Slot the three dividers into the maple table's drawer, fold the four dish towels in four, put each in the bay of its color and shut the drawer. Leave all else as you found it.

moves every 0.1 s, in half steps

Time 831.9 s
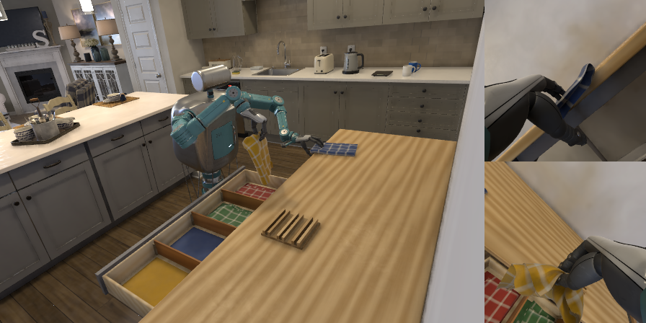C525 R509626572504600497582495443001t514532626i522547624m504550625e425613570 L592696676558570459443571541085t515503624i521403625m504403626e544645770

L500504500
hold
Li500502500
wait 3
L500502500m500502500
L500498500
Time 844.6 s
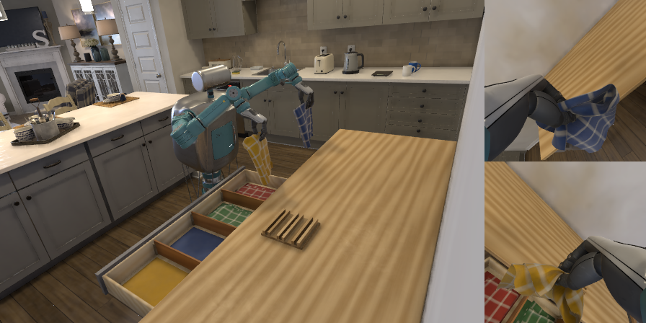C525 R509626572504600497582495443001t514532626i522547624m504550625e425613570 L578626673500600500418500558001t515465625i519450625m504450626e547597757

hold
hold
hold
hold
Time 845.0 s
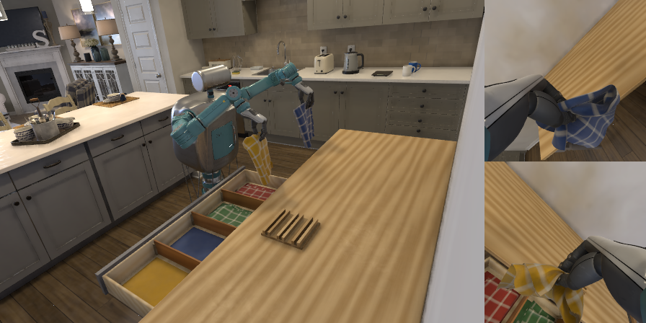C525 R509626572504600497582495443001t514532626i522547624m504550625e425614570 L578626673500600500418500558001t515465625i519450625m504450626e547597757

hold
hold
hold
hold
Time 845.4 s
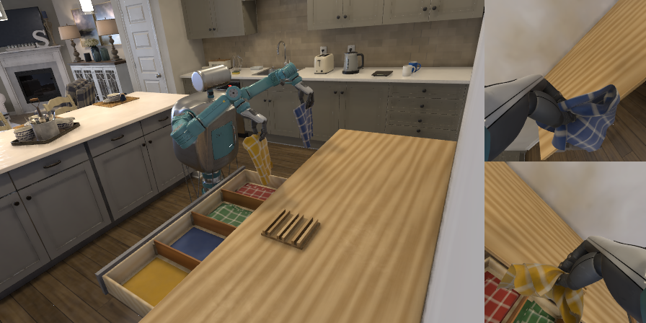C525 R509626572504600497582495443001t514532626i522547624m504550625e425613570 L578626673500600500418500558001t515465625i519450625m504450626e547597757

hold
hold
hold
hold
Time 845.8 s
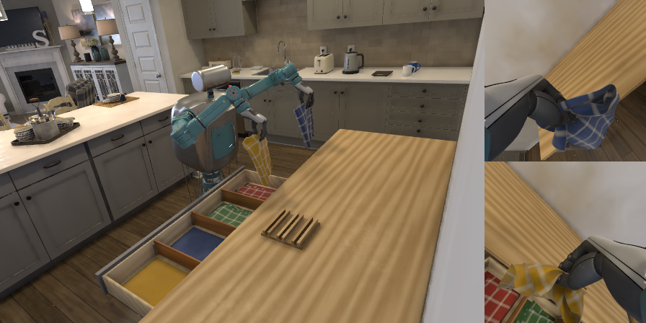C525 R509626572504600497582495443001t514532626i522547624m504550625e425613570 L578626673500600500418500558001t515465625i519450625m504450626e547597757

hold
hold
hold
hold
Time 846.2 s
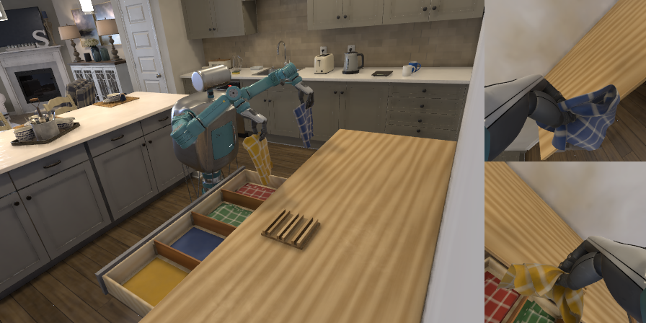C525 R509626572504600497582495443001t514532626i522547624m504550625e425613570 L578626673500600500418500558001t515465625i519450625m504450626e547597757

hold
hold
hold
B500499500
